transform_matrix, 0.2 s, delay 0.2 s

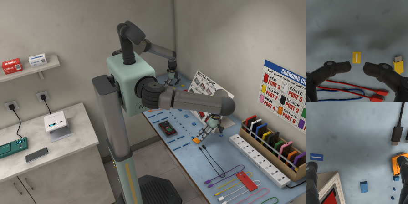R 474 -193 897, -11 1 -99, -99 1 11, 126, tips 0 -76 145, 23 102 129, 0 73 147, -23 99 133. L 577 508 878, 2 1 -100, 100 -2 2, 17, tips 0 18 129, 23 -102 129, 0 -16 130, -23 -103 129. Base. Camera -286 -1141 2066, 29 75 -59, 90 -43 -10
right matrix: -0.006 -0.994 -0.110 0.474 -1.000 0.006 0.007 -0.193 -0.006 0.110 -0.994 0.897; gripper: 0.126; thumb: 0.000 -0.076 0.145; index: 0.023 0.102 0.129; middle: 0.000 0.073 0.147; ring: -0.023 0.099 0.133
left matrix: 0.021 1.000 0.019 0.577 1.000 -0.022 0.013 0.508 0.013 0.019 -1.000 0.878; gripper: 0.017; thumb: 0.000 0.018 0.129; index: 0.023 -0.102 0.129; middle: 0.000 -0.016 0.130; ring: -0.023 -0.103 0.129
base: 0.000 0.000 0.000

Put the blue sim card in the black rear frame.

right matrix: -0.006 -0.994 -0.110 0.474 -1.000 0.006 0.007 -0.194 -0.006 0.111 -0.994 0.896; middle: 0.000 0.074 0.147; ring: -0.023 0.103 0.129
left matrix: 0.021 1.000 0.019 0.577 1.000 -0.021 0.013 0.505 0.013 0.018 -1.000 0.879; thumb: 0.000 0.019 0.129; middle: 0.000 -0.016 0.131
